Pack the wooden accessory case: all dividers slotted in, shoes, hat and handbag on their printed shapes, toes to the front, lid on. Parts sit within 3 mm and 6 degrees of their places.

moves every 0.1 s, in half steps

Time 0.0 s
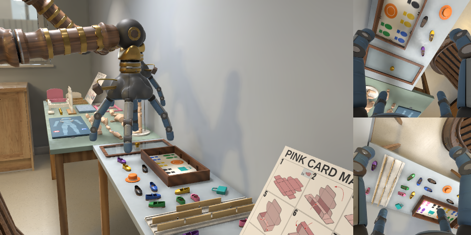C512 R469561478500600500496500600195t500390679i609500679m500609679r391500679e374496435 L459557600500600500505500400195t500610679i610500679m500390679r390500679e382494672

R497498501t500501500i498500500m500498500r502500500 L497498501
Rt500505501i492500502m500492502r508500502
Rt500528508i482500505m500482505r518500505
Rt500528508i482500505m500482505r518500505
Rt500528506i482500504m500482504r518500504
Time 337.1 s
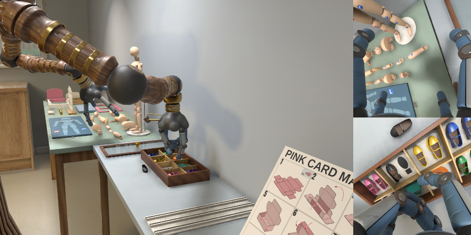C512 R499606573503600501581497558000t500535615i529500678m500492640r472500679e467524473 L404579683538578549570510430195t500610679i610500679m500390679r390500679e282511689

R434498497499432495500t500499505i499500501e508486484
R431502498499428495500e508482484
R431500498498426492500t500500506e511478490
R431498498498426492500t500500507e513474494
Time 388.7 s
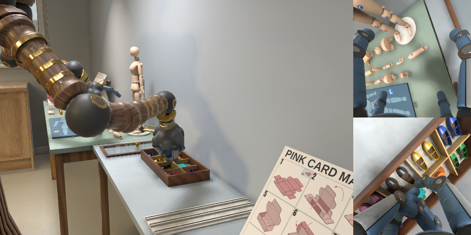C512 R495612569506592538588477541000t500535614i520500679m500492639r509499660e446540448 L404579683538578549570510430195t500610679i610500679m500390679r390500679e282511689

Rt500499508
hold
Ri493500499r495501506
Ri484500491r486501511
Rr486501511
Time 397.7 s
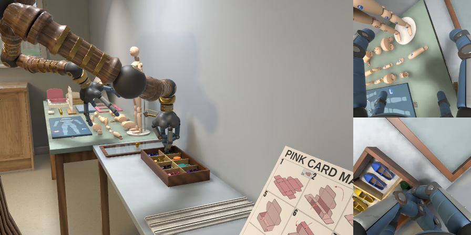C512 R488613620496599509594500534000t500535614i491499660m498492639r481500679e462526514 L404579683538578549570510430195t500610679i610500679m500390679r390500679e282511689

R499500497t500499508
R503498499
R506498501
R504496500
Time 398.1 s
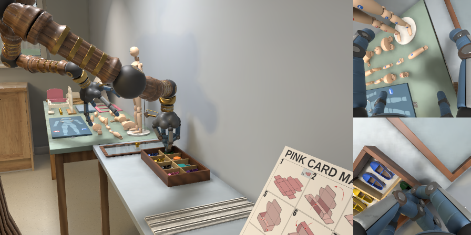C512 R489613620496599509594500534000t500535614i490499659m498492638r481500679e462526514 L404579683538578549570510430195t500610679i610500679m500390679r390500679e282511689

R503496499
R499492497t500499507
R498486496t500499506
R498480496
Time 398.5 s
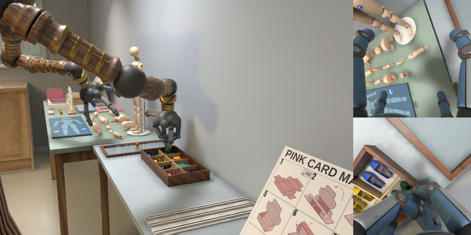C512 R489612620496599509594500534000t500535614i491499660m498492639r481500679e463526514 L404579683538578549570510430195t500610679i610500679m500390679r390500679e282511689

R499478497t500499507
R499486497t500499508
hold
hold
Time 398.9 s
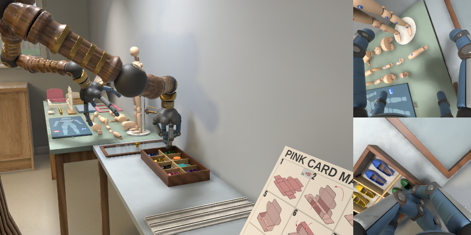C512 R489609620496599510594500534000t500535614i490499660m498492638r481500679e463525514 L404579683538578549570510430195t500610679i610500679m500390679r390500679e282511689

R501498494500506500500
R508496486498516499500e503494499
R516494477496530500500t500499507e505494496
R524494468495542501500t500499506e501500494
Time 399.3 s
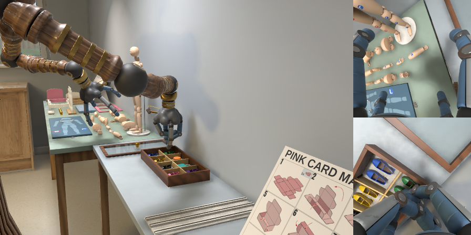C512 R491609618498600508598500522000t500535614i491499660m498492639r481500679e464524512 L404579683538578549570510430195t500610679i610500679m500390679r390500679e282511689

R529494459492552502500e499504490
R532492454490560501500t500499507e501502491
R530494458491556499500t500499508e501502491
R526494464494548499500e501502494
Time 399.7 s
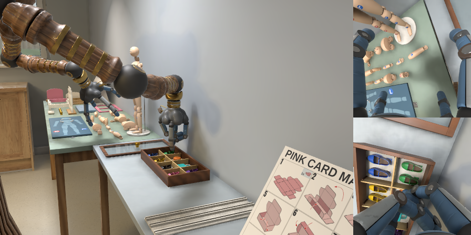C512 R498608609499600503598502480000t500535614i490499660m498492638r481500679e464525509 L404579683538578549570510430195t500610679i610500679m500390679r390500679e282511689

R517496475495534497500
R509498485497520498500
R503498490498508499500
Rt500499507
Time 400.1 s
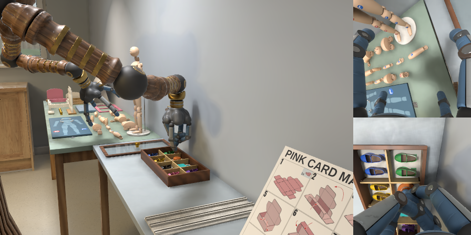C512 R501607605500600500593500462000t500535614i491499660m498492639r481500679e464526507 L404579683538578549570510430195t500610679i610500679m500390679r390500679e282511689

R499498497500500500500t500499506
hold
R498498499500498500500t500499507
R492498505494482499500t500499508
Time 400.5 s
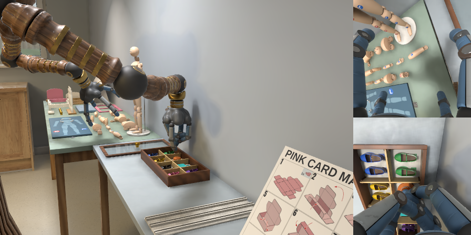C512 R501607605500600500593500463000t500535614i490499660m498492639r481500679e464526508 L404579683538578549570510430195t500610679i610500679m500390679r390500679e282511689

R487498511490464497500
R481498516486448496500
R479498520482436499500e502464562
R478498522478434501500e500460570
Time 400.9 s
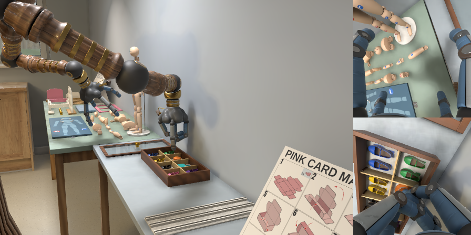C512 R498608608504599490600496500000t500535614i490499660m498492639r481500679e465521517 L404579683538578550571510430195t500610679i610500679m500390679r390500679e282511689

R481498519480440502500t500499507e493468566
R487508511486458503500t500499506
R493518503492478502500
R497524498t500499507
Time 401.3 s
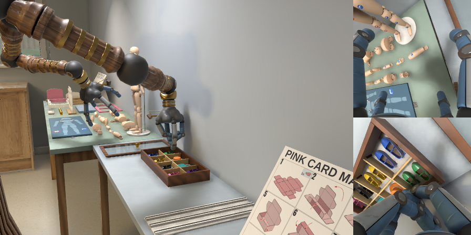C512 R495609611506598481595500532000t500535614i490499660m498492639r481500679e463517527 L404579683538578549570510430195t500610679i610500679m500390679r390500679e282511689

R497524498t500499508
R497520498
R498512499
hold
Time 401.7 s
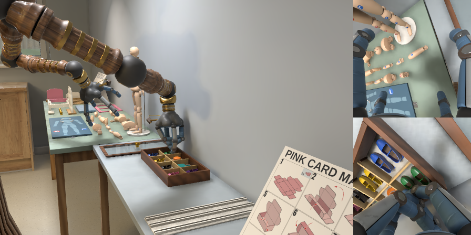C512 R495615611507598480594500533000t500535614i490499659m498492638r481500679e461519528 L404579683538578549570510430195t500610679i610500679m500390679r390500679e282511689

hold
R497498501t500499507r499500500
R496498502t500499506
R496498502
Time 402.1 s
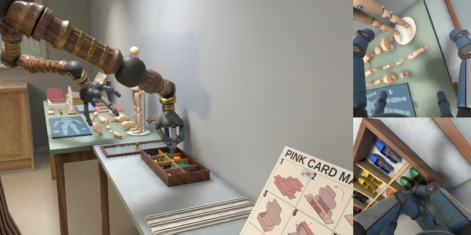C512 R495615612507598480594500533000t500535614i490499660m498492639r479500679e461518529 L404579683538578549570510430195t500610679i610500679m500390679r390500679e282511689

R497496501t500499507r501500500
R498492499t500499508r502500500
R499486497
R500480496r501500500
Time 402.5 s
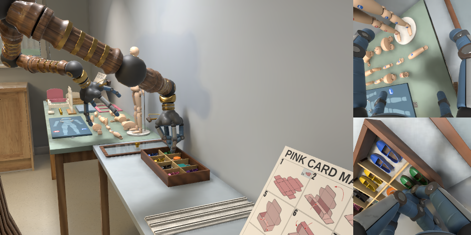C512 R495613612507598480594500533000t500535614i490499659m498492638r481500679e461518529 L404579683538578549570510430195t500610679i610500679m500390679r390500679e282511689

R499480495
R498486496
Rt500499507
Rt500499506
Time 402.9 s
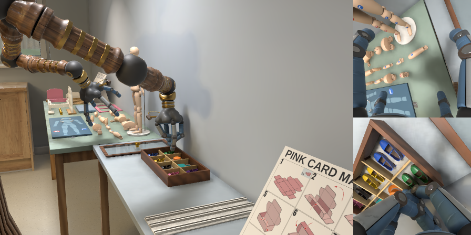C512 R495611612507598480594500533000t500535614i490499660m498492639r481500679e462517528 L404579683538578549570510430195t500610679i610500679m500390679r390500679e282511689

Rr499500500
R499498497t500499507
R501498494503506499500t500499508
R505496491505516499500
R508494486511528497500e510504476
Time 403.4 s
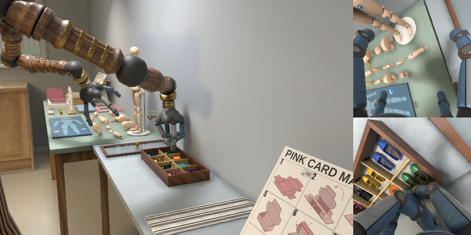C512 R495610612506598482596499528000t500535614i490499659m498492638r480500679e463518526 L404579683538578549570510430195t500610679i610500679m500390679r390500679e282511689

R511492481514540497500
R517490475517552499500
R518490474519560500500t500499507
R517490475518556501500t500499506
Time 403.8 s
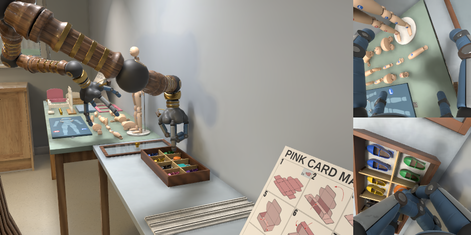C512 R499609608503600492599496489000t500535614i490499660m498492639r480500679e464522515 L404579683538578549570510430195t500610679i610500679m500390679r390500679e282511689

R512492479515546502500t500499507e499518462
R508494486511534502500e502508478
R505494491506520501500t500499508e499506490
R503496495502510501500e498504499
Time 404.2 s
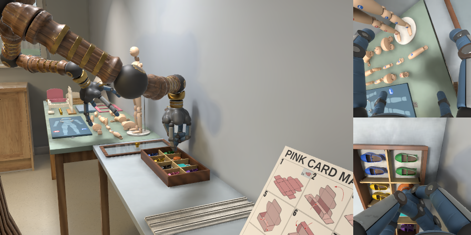C512 R501607605500600500593500463000t500535614i490499659m498492638r480500679e464526508 L404579683538578549570510430195t500610679i610500679m500390679r390500679e282511689

hold
hold
R498498496
R495498497500498500500t500499507
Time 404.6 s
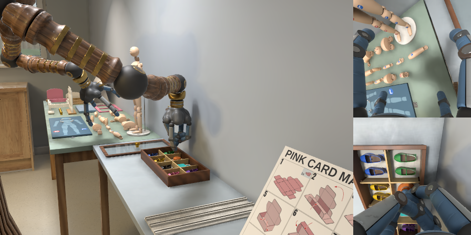C512 R501607605500600500592500462000t500535614i490499660m498492639r480500679e464526508 L404579683538578549570510430195t500610679i610500679m500390679r390500679e282511689

R487498499500492500500t500499506
R476500502502484501500
R456500506503470499500t500499507
R437498511503456499500t500499508
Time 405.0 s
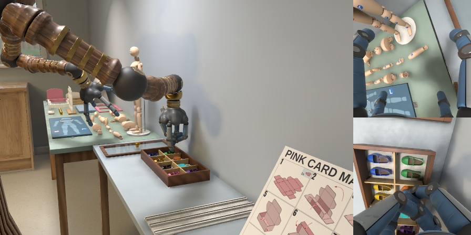C512 R496608606500600501597500474000t500535614i490499660m498492639r480500679e464527506 L404579683538578549570510430195t500610679i610500679m500390679r390500679e282511689

R418498516504444500500e499504495
R408498517504438500500e499500497
R415498517504442500500e497502501
R429500513503452502500e497502505
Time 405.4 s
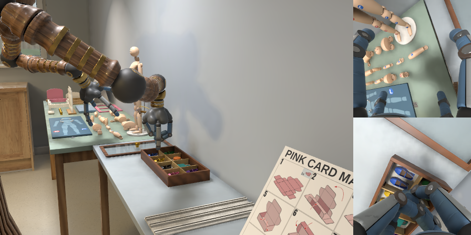C512 R477607610500600504598499518000t500535614i490499660m498492639r480500679e463528504 L404579683538578550570510430195t500610679i610500679m500390679r390500679e282511689

R451500508503466502500t500499507e499500506
R469498505502478501500
R484498500
hold
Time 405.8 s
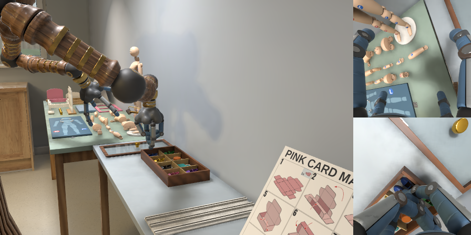C512 R470608612499600505593499536000t500535614i490499660m498492639r480500679e463528505 L404579683538578549570510430195t500610679i610500679m500390679r390500679e282511689

Rt500499508
hold
R498500499
R498506499
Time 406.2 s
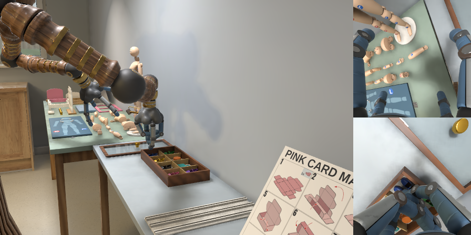C512 R470608612498600505594500535000t500535614i490499659m498492638r480500679e463528505 L404579683538578549570510430195t500610679i610500679m500390679r390500679e282511689

R498512499
R498518499t500499507
R498522499t500499506
R499518497
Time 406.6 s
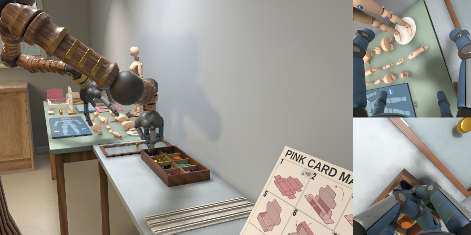C512 R469612612498600505594500535000t500535614i490499660m498492639r480500679e461530506 L404579683538578549570510430195t500610679i610500679m500390679r390500679e282511689

R499512497t500499507
Rt500499508
hold
R501498498
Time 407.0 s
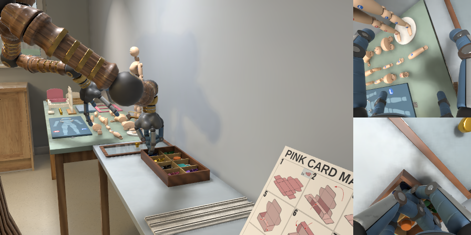C512 R470614612498600505594500535000t500535614i490499659m498492638r480500679e461531506 L404579683538578549570510430195t500610679i610500679m500390679r390500679e282511689

R504498500
hold
R501496498t500499507
R499490497
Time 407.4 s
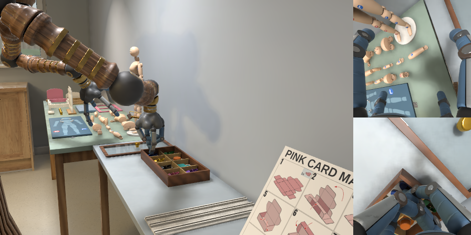C512 R470613613498600505594500535000t500535614i490499660m498492639r480500679e461530506 L404579683538578549570510430195t500610679i610500679m500390679r390500679e282511689

R498484496
R498482496500498500500
R499482497t500499508
R499486497
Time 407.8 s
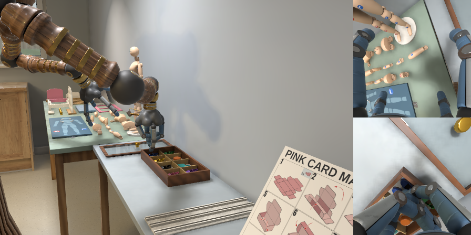C512 R470610612498600505593500536000t500535614i490499659m498492638r480500679e462530505 L404579683538578549570510430195t500610679i610500679m500390679r390500679e282511689

hold
hold
hold
R507502497497500498500t500499507
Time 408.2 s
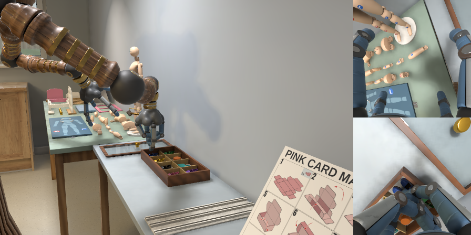C512 R470609612498600505593500536000t500535614i490499660m498492639r480500679e462529505 L404579683538578549570510430195t500610679i610500679m500390679r390500679e282511689

R515504495492500498500t500499506e507484523
R513510494492500498500e505488519
R505516496t500499507e497498512
R498516496t500499508e495504509
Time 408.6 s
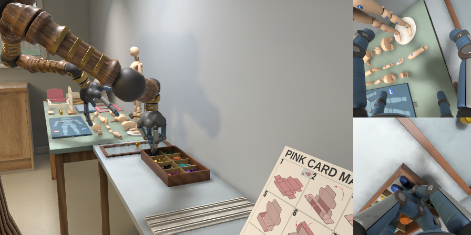C512 R473613612500600500593500536000t500535614i490499659m498492639r480500679e463528509 L404579683538578549570510430195t500610679i610500679m500390679r390500679e282511689

R498510496
hold
R498500499
R499500502
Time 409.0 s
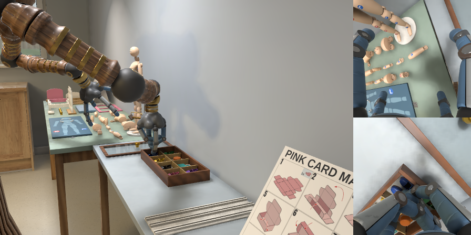C512 R473614612500600500593500536000t500535614i490499660m498492639r480500679e462528509 L404579683538578549570510430195t500610679i610500679m500390679r390500679e282511689

R498498503t500499507r501500500
R496498502
R497496501r503501499
R499492497
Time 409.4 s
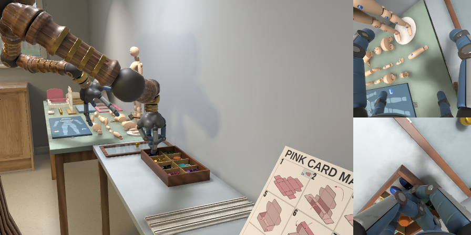C512 R472613613500600500593500536000t500535614i490499659m498492639r481500679e462528509 L404579683538578549570510430195t500610679i610500679m500390679r390500679e282511689

R500486496t500499508r501500499
R499482495r499500500
R498480496
hold
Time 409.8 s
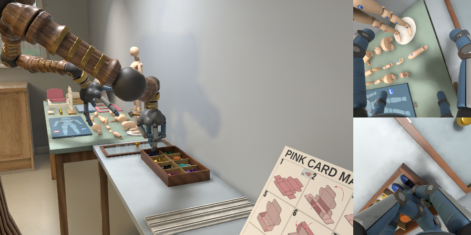C512 R472610612500600500593500536000t500535614i490499659m498492639r480500679e463527509 L404579683538578549570510430195t500610679i610500679m500390679r390500679e282511689

R498494499
Rt500499507
hold
R502498497
R513496489
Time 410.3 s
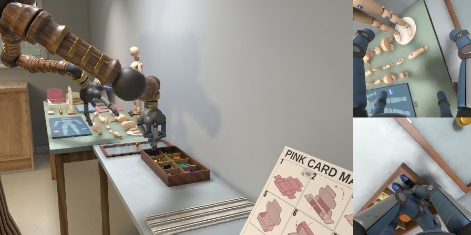C512 R473610612500600500593500536000t500535614i490499659m498492639r480500679e463527509 L404579683538578549570510430195t500610679i610500679m500390679r390500679e282511689

R527494482t500499508
R541492475500498500500
R550490472500496500500e515482483
R546490474
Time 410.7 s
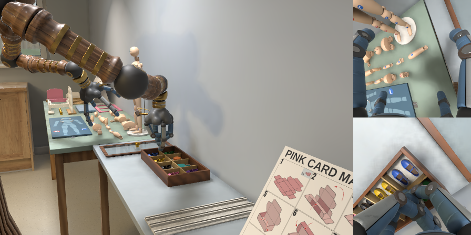C512 R483608607500600500593500538000t500535614i490499659m498492639r480500679e465525505 L404579683538578549570510430195t500610679i610500679m500390679r390500679e282511689

R534492478500498500500
R517496487t500499507
hold
hold
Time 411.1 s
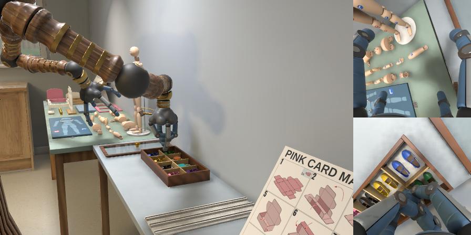C512 R486607605500600500592500538000t500535614i490499660m498492639r480500679e466524503 L404579683538578549570510430195t500610679i610500679m500390679r390500679e282511689

Ri505501506r507500499
Rt500499508i514501511r516500491
Ri514501511
Ri515500510r516500491
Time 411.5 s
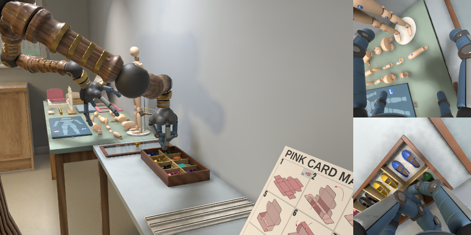C512 R486608605500600500592500538000t500535614i504500671m499492639r489500675e466524503 L404579683538578549570510430195t500610679i610500679m500390679r390500679e282511689

Ri515500509r515500490
Ri513500507r515500490
Rt500499506r514500489
Rr513500489
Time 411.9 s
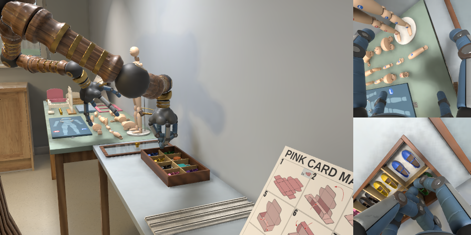C512 R486607605500600500592500538000t500535614i519500679m499493640r505500664e466524503 L404579683538578549570510430195t500610679i610500679m500390679r390500679e282511689

Rr513500488
Ri501500500r512500488
Rt500499507r512500487
Rt500499508r512500488
R497498498502498501500r512500488
R492498498509492505500r512501487
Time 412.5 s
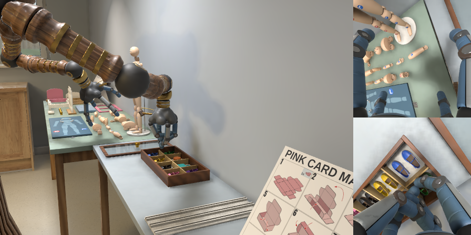C512 R486607605500600500592500539000t500535614i520500679m499492639r508499660e466524503 L404579683538578549570510430195t500610679i610500679m500390679r390500679e282511689

R487498499514486511500
R483498501522480518500t500499507
R479498504527476521500t500499506
R477500503532474521500e486526461
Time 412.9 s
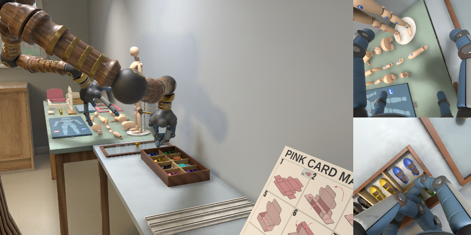C512 R482607606487598514585504552000t500535614i520500679m499492639r508500660e464528496 L404579683538578549570510430195t500610679i610500679m500390679r390500679e282511689

R476502502533474520500t500499507e485528463
R480502502530478516500t500499508e481528470
R482508503525482513500
R488518500515490509500
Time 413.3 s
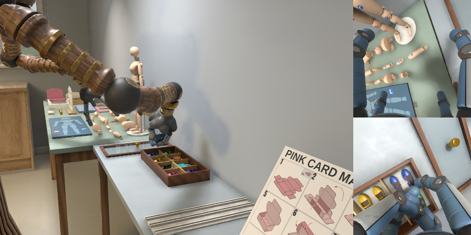C512 R477608608471590532574500567000t500535614i520500679m499492639r509499660e460534489 L404579683538578549570510430195t500610679i610500679m500390679r390500679e282511689

R495526497
R498528499
R498526499t500499507
R499518497t500499506
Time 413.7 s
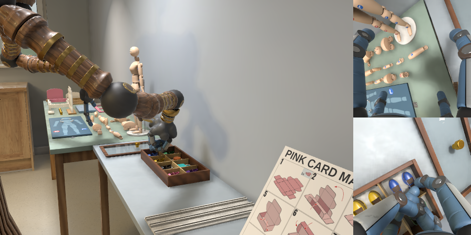C512 R476614608469589533573500568000t500535614i520500679m499492639r508500660e458537489 L404579683538578549570510430195t500610679i610500679m500390679r390500679e282511689

R499510497
R499506497t500499507i501501500
Rt500499508i501501501
R499500495i502502501
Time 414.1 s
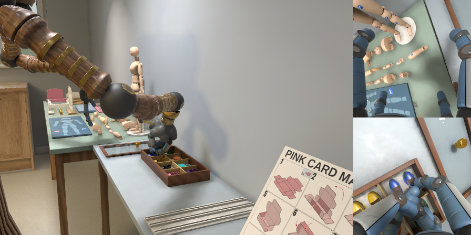C512 R477616608469589534574500568000t500535614i519499679m500492639r509499660e457538490 L404579683538578549570510430195t500610679i610500679m500390679r390500679e282511689

R500500493
R500500493i502502501
R501498494
R499492497t500499507i499500500
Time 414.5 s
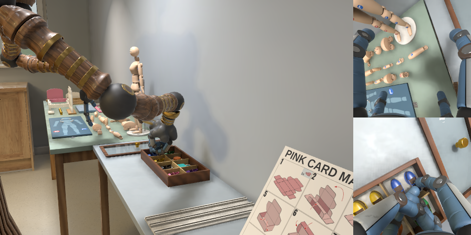C512 R477616607469589534574500568000t500535614i522501680m500492639r508499660e457538489 L404579683538578549570510430195t500610679i610500679m500390679r390500679e282511689

R498486499t500499506i496498499
R498480499i497498499
R498480499t500499507i499499499
R498486499t500499508e509490501
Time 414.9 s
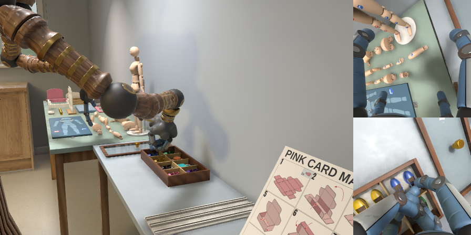C512 R477613608469589533574500568000t500535614i519500679m500492639r509499660e458537488 L404579683538578549570510430195t500610679i610500679m500390679r390500679e282511689

hold
hold
hold
R499496497
